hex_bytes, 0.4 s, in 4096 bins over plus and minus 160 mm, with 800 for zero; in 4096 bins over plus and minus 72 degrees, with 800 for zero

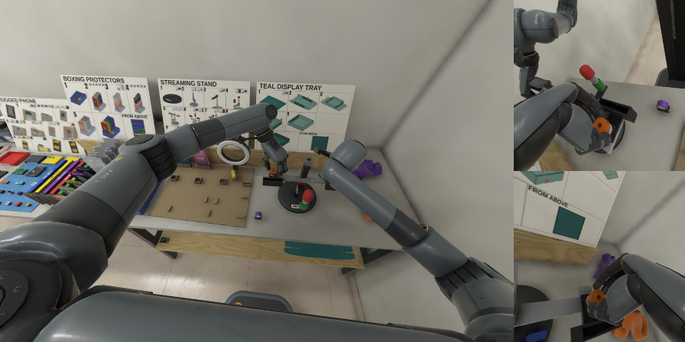R 314 526 427, 1 100 0, 67 0 74, 24, tips 17 25 124, 25 65 124, 6 67 124, -14 43 57. L 66 527 444, 0 100 1, -77 -1 64, 24, tips 16 -25 123, 25 -66 124, 6 -67 125, -14 -42 56. Head 6 50. Camera 708, 0 77 64, 100 0 0

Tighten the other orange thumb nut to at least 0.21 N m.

7F77F57FA8038053C3B1B7F77DD8038018137FF80080F8038008008007F97FC8097E98023ACB1E7FF81D8028017E68018007E3803800800800800800
